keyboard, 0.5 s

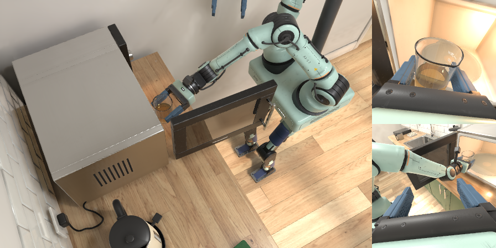R 143 916 953, -10 38 -92, -100 -3 9, 94. L -100 1087 646, -76 21 -61, -63 0 78, 72. Camera 1242, -1 88 48, 100 1 0

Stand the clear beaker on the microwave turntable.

L> a70 f27 s12 e8 x10
